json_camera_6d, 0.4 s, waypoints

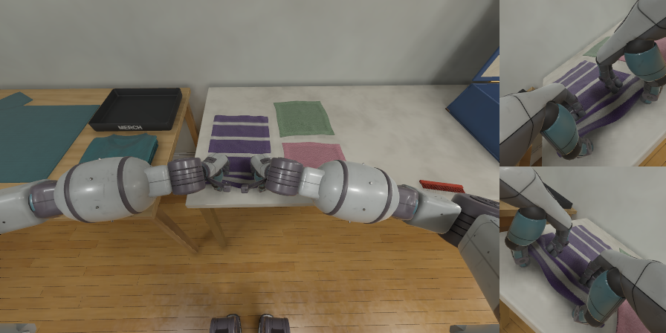R 33 53 701, -4 55 84, -19 -83 53, 51, tips 21 23 153, 30 94 155, 6 95 155. L -106 49 704, 4 54 84, -18 83 -52, 50, tips 21 -23 154, 30 -94 155, 6 -94 155. Base. Head 0 54. Camera 624, 0 -58 -81
{"right": {"position": [0.033, 0.053, 0.701], "rotation": [-0.980, 0.142, -0.136, -0.193, -0.826, 0.530], "gripper": 0.051, "thumb": [0.021, 0.023, 0.153], "index": [0.030, 0.094, 0.155], "middle": [0.006, 0.095, 0.155]}, "left": {"position": [-0.106, 0.049, 0.704], "rotation": [0.982, 0.134, -0.131, -0.183, 0.832, -0.523], "gripper": 0.050, "thumb": [0.021, -0.023, 0.154], "index": [0.030, -0.094, 0.155], "middle": [0.006, -0.094, 0.155]}, "base": [0.000, 0.000, 0.000], "head": [0.001, 0.950]}

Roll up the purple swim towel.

{"right": {"position": [0.034, 0.056, 0.699], "rotation": [-0.980, 0.145, -0.137, -0.196, -0.831, 0.521], "gripper": 0.079, "thumb": [0.021, 0.009, 0.153], "index": [0.030, 0.107, 0.155], "middle": [0.007, 0.113, 0.153]}, "left": {"position": [-0.107, 0.052, 0.702], "rotation": [0.983, 0.134, -0.127, -0.181, 0.838, -0.515], "gripper": 0.076, "thumb": [0.022, -0.010, 0.153], "index": [0.030, -0.106, 0.155], "middle": [0.006, -0.107, 0.155]}, "base": [0.000, 0.000, 0.000], "head": [0.001, 0.952]}
